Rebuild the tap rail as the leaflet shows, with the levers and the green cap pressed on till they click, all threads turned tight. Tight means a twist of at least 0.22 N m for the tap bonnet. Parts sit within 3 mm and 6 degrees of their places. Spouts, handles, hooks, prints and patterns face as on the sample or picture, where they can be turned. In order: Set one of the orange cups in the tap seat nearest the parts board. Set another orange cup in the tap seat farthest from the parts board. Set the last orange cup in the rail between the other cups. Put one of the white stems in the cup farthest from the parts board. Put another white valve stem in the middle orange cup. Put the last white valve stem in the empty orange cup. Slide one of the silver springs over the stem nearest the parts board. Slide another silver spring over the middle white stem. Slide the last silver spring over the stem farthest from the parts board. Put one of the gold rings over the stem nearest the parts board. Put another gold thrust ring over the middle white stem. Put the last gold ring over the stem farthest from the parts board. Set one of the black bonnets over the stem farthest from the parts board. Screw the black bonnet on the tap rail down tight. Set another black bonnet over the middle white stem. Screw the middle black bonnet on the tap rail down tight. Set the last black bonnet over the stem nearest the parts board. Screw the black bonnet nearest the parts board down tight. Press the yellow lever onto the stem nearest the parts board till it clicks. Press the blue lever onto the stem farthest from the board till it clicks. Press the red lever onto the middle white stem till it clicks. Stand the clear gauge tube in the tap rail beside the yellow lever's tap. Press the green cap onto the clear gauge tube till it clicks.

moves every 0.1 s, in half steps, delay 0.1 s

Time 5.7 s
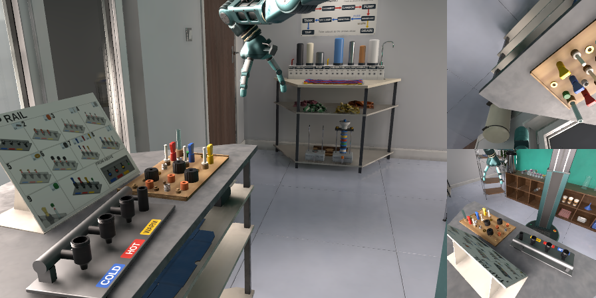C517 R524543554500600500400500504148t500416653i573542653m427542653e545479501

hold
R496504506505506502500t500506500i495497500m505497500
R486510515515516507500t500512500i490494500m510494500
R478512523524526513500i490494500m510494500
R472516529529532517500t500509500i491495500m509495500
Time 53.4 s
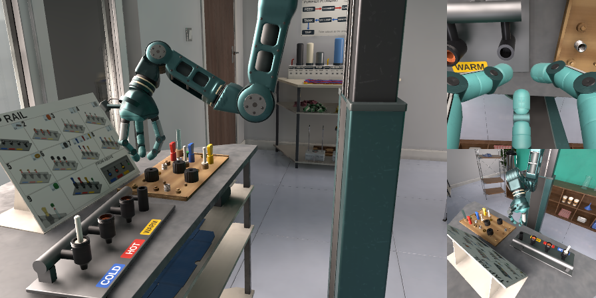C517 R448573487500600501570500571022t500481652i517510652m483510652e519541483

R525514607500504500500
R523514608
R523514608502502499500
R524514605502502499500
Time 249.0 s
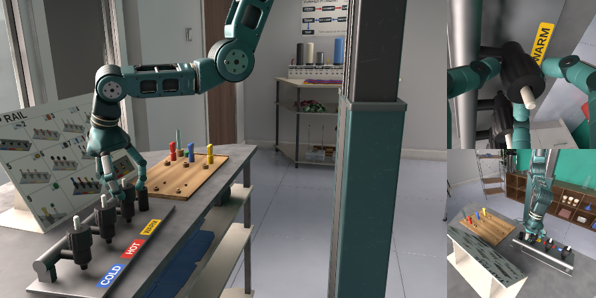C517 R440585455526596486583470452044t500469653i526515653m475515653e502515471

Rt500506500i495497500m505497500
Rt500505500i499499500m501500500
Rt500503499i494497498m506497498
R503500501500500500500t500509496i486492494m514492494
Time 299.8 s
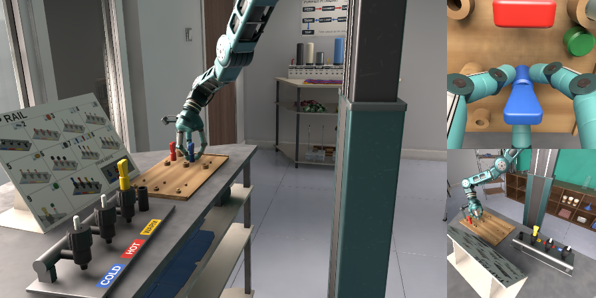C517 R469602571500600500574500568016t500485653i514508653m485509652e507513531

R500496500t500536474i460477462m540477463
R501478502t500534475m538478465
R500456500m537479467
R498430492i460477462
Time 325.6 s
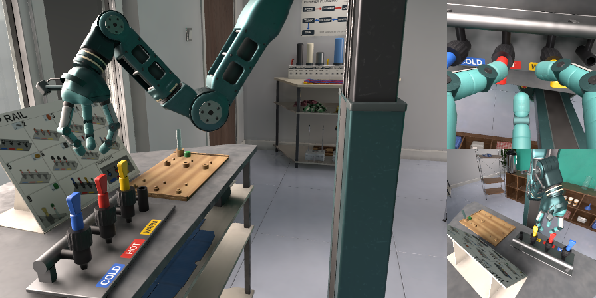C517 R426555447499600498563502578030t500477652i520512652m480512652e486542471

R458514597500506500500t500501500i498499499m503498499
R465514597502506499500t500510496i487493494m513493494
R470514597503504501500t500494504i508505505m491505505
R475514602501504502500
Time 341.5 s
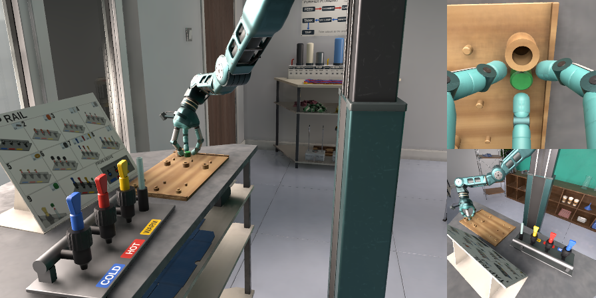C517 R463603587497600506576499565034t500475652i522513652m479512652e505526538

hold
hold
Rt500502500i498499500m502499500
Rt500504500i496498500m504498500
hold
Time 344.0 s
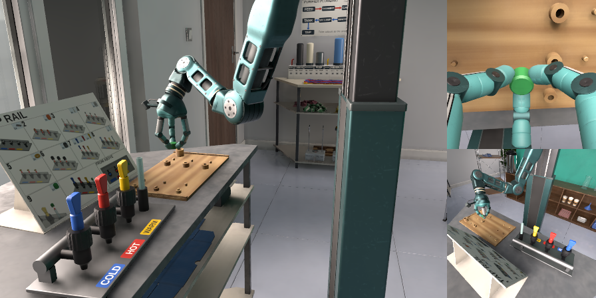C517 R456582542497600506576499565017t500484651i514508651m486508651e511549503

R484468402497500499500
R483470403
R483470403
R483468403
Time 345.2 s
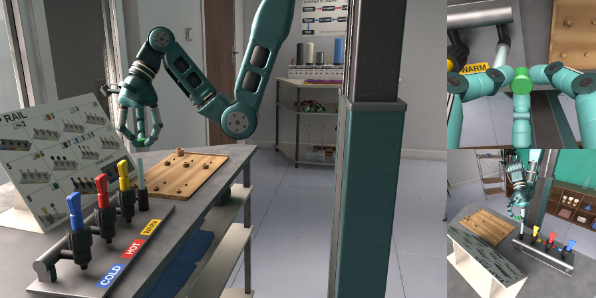C517 R445562479498600505576499565017t500484651i514508651m486508651e506551482

R494490472
R498496492497500499500
R500500500
hold
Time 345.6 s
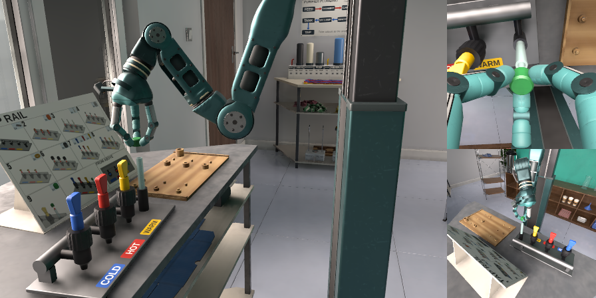C517 R445561475498600504576499564017t500484651i514508651m486508651e505551481

hold
R503512501496500500500
R505524502492500497500
R504530503
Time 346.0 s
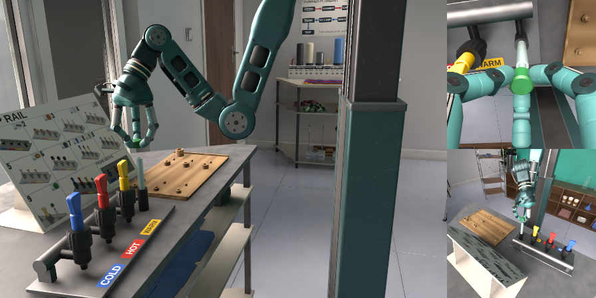C517 R445563475499600500576500564017t500484651i514508651m486508651e507551482

R501530502497500499500
R500526500
R500516500i467481473
R500512500
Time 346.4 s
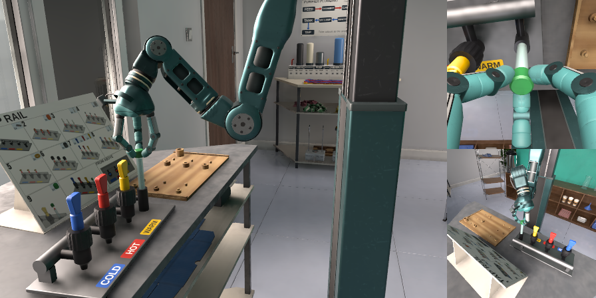C517 R445569475499600499576501565017t500484651i515508651m486508651e510552482

R500512500
hold
R500502500
hold
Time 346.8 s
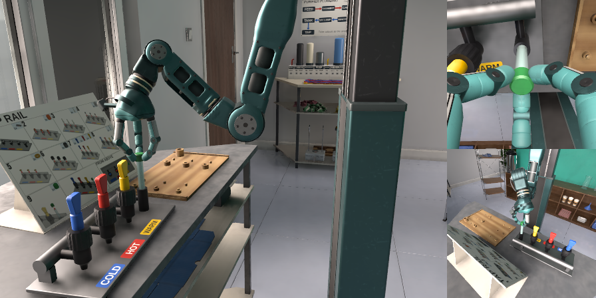C517 R445570475499600499576501564017t500484651i515508651m486508651e512552481

hold
R500504500
R500508500
R500512500
R500514500
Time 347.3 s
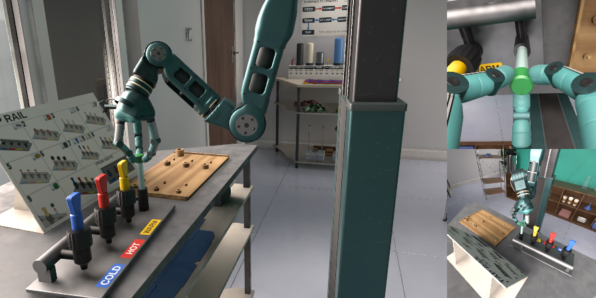C517 R445572475499600499576501564016t500484651i514508651m486508651e512553481

R502518499
R500522500
R500528500
R500532500
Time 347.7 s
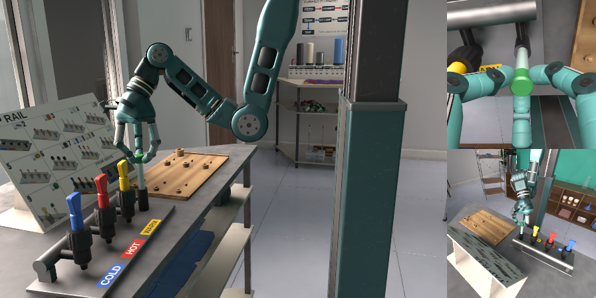C517 R445572475498600499576502565016t500484651i514508650m486508651e513553481

R502532499
hold
hold
hold
R500514500
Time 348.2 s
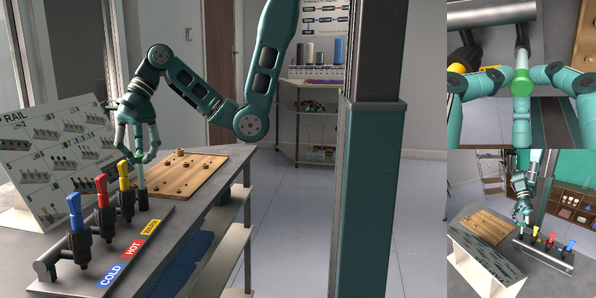C517 R445573475497600499576503564016t500484651i514508650m486508651e513553481

R500502500
R500498500
R502494499
hold
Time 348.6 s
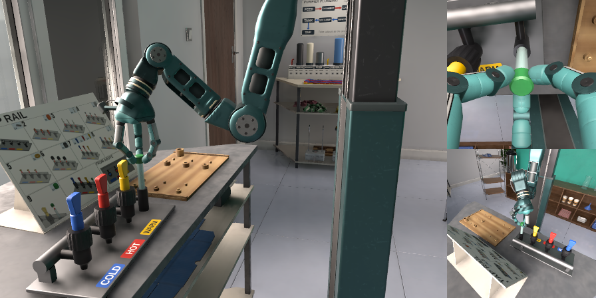C517 R445572475500600499577501564016t500483651i515508651m486508651e512553481

hold
R500498500
Rt500521488i473484481m527484480
Rt500507497i490494495m510494495
R500500500t500499500i500500501m500500501
Rt500499500i501501500m499500500
Rt500498500i501501500m499501500
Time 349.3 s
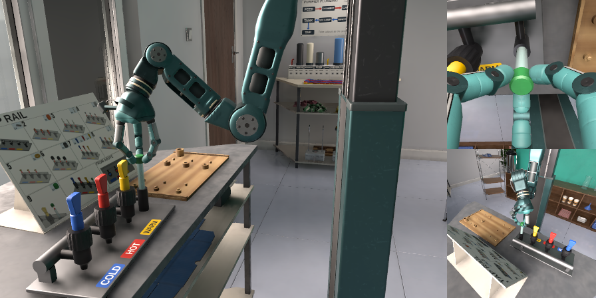C517 R445572475499600499576501564021t500481652i516510652m484509652e512553481

Rt500498499i501501499m499501499
hold
Ri501501499
R502496499t500499501i502501500m498501500
R502478499t500492501i508505501m491505500
R502458508500504500500t500485502i513508502m486508501
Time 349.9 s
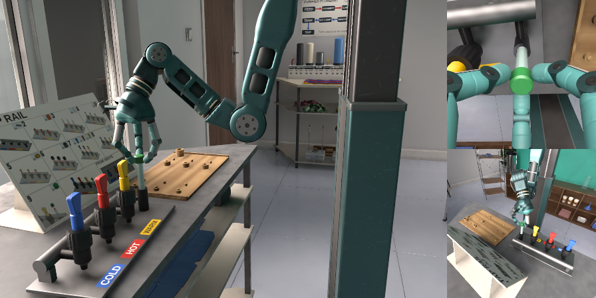C517 R445571475499600499576501564025t500479651i518511651m483510651e511552481

R513460541500516500500t500485501i513508501m486508501
R522472576500530500500
R531486597500536500500t500495500i505503500m495503500
R534494604500536500500
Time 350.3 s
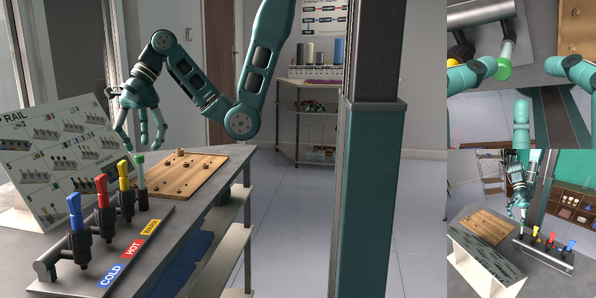C517 R448564486499600499585502552056t500463652i531518652m469518652e511552485

R534500604500536500500
R532500599502534499500
R523500578502526499500
R515500553502518499500
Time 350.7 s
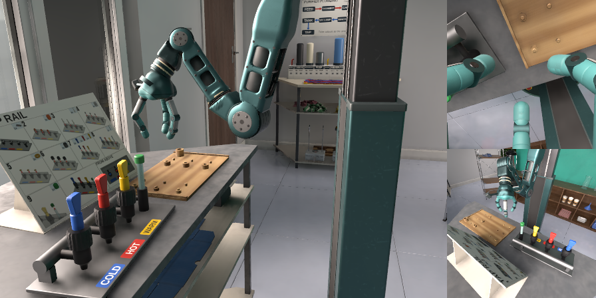C517 R456563508498600499596502528059t500462652i533519652m467519652e514552490

R508500528502510499500
hold
hold
hold
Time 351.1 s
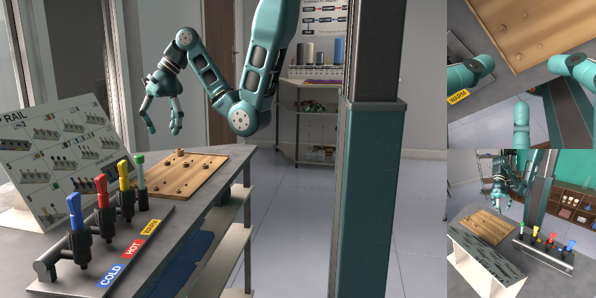C517 R457563513498600499598502522060t500462652i533519652m467519652e514552491

hold
hold
hold
hold
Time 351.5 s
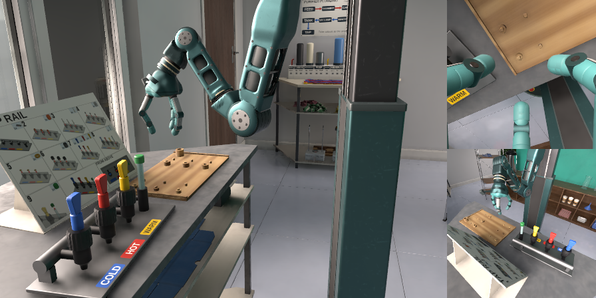C517 R457563513499600500597501522060t500462652i533519652m467519652e514552491

hold
hold
hold
hold
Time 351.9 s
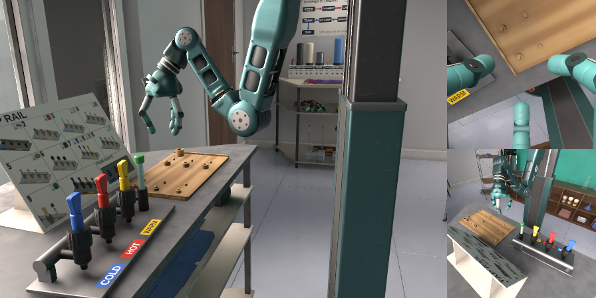C517 R457563513499600500597501522060t500462652i533519652m467519652e514552491

done
